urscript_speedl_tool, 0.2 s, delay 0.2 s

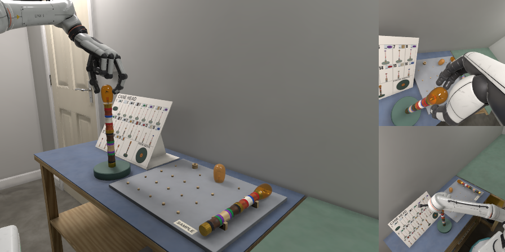R -302 97 972, -1 100 -2, 99 0 -12, 50, tips 20 31 176, 34 101 178, 8 103 178, -14 58 85, -31 57 77. Base. Camera 429, 0 24 97, 100 0 0

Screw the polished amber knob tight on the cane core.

speedl(in_tool([-0.002, 0.001, 0.002, 0.01, 0.02, -1.63]), a=5)
rq_move(162)
set_thumb([0.000, 0.000, 0.000])
set_index([0.000, 0.000, 0.000])
set_middle([0.000, 0.000, 0.000])
set_ring([0.001, 0.000, 0.011])
set_little([0.001, -0.004, 0.011])
set_base([0.000, 0.000, 0.00])
